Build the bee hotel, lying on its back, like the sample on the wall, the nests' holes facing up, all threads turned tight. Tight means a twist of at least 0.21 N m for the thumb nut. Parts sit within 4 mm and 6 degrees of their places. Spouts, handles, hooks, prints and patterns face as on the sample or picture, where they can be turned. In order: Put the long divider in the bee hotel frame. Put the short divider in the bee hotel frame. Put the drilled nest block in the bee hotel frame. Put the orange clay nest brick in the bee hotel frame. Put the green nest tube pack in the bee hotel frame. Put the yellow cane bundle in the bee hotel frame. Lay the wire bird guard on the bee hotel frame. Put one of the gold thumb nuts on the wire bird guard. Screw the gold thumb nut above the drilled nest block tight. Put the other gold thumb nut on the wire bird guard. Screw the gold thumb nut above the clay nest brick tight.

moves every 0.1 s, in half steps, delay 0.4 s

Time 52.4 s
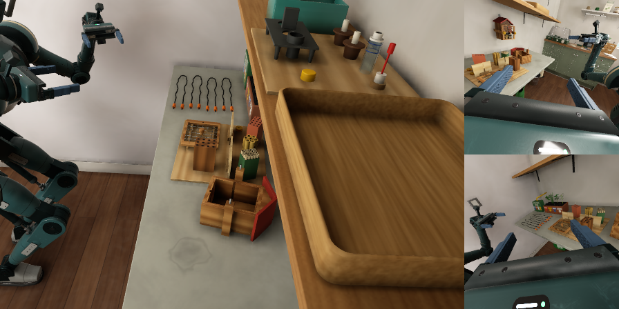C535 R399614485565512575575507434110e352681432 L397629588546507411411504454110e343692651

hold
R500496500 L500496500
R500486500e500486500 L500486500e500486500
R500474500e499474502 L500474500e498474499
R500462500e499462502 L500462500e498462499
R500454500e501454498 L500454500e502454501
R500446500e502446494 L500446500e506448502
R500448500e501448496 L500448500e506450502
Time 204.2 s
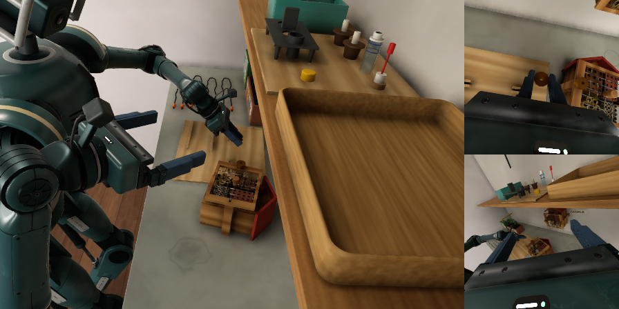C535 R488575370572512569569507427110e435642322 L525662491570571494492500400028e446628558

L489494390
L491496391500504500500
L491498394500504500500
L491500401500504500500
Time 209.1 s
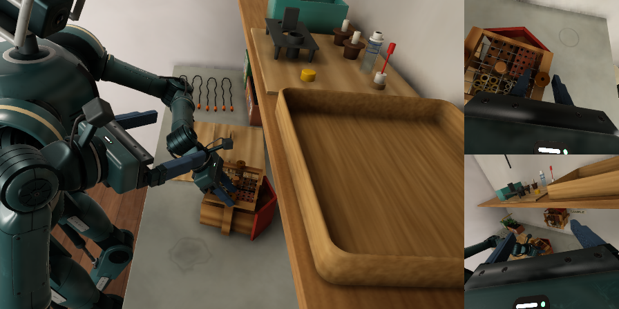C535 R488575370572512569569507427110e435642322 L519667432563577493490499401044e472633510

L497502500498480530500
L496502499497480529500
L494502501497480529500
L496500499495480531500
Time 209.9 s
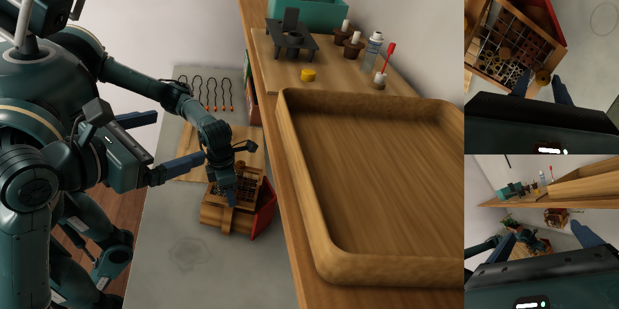C535 R487575369572512569569507427110e435642322 L517668432519598504522500402044e474629495

L498500499494462508500
L498500499499424502500e503490502
L500500500500400500500
L502500501500394500500
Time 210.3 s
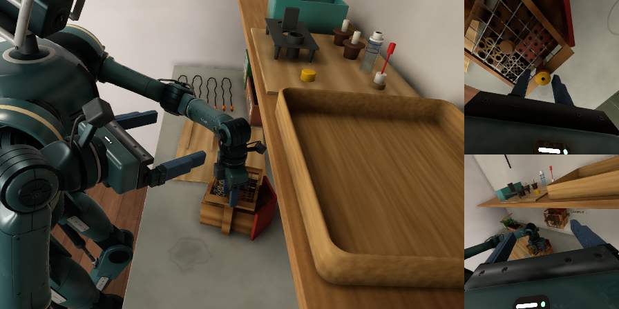C535 R488575369572512569569507427110e435642322 L516668432503600501533500406044e474628492

L500502500500394500500e500498500
L500500500498394499500
L502498501498424499500
L500500500500468500500
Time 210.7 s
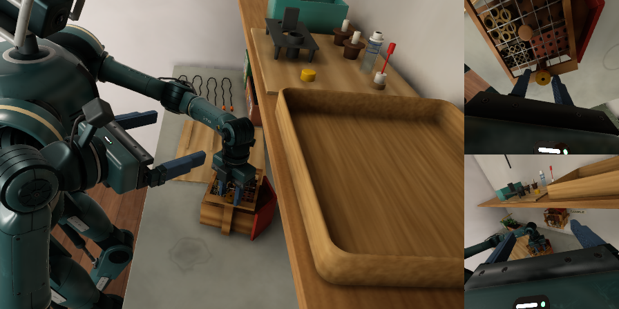C535 R488575369572512569569507428110e435642322 L516668432500600500584500446044e474627492

hold
L498500499500500500500
hold
hold
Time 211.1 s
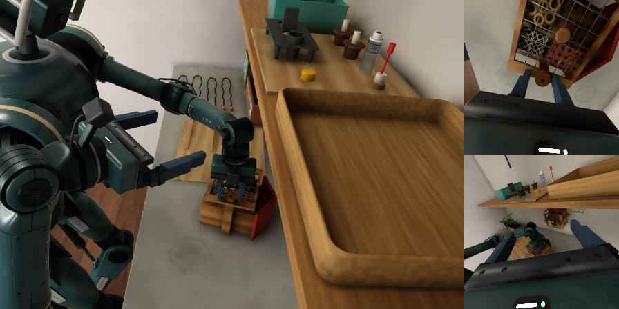C535 R488575370572512569569507428110e435642322 L517668432500600500600500496044e474627492

L503500500
L504498498500500500460
L504498498500500500460
L501500498500500500460
hold
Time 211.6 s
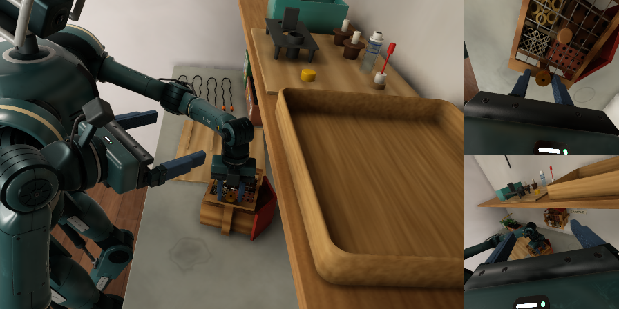C535 R488575370572512569569507428110e435642322 L516668431500600500600500497044e474627492

hold
hold
hold
hold
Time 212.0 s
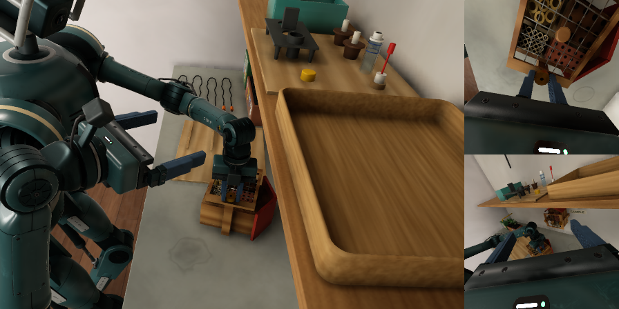C535 R488575369572512569569507428110e435642322 L517668431500600500600500497028e474626491

L500502500500522500500
L500502500502560501500
L500504500502586501500
L500504500500594500500
L500504500500596500500
L500504500502598501500
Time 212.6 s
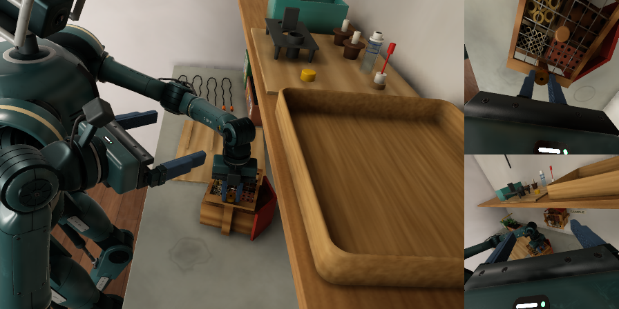C535 R488575370572512569569507428110e435642322 L517668431500600500600500491026e474626492

L500504500502598501500
L500504500502596501500
L500504500503596500500
L501504498503596500500
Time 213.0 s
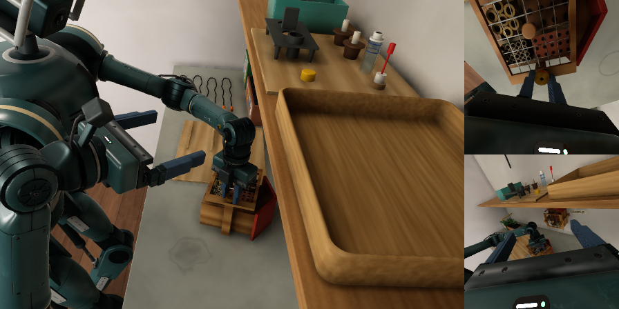C535 R487575370572512569569507428110e435642322 L517668431500600500566500425026e475623493

L501504498502598501500
L501504498502598501500
L501504498500596500500
L501504498501596498500
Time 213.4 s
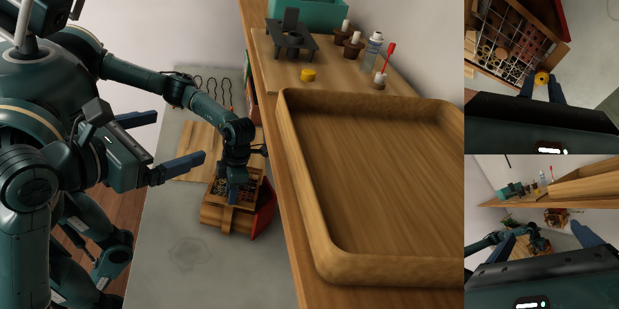C535 R487575370572512569569507428110e435642322 L517668431500600500510500401026e476621494

L501504498501598498500
L501504498503596500500
L501504498503596500500
L501502498501598498500
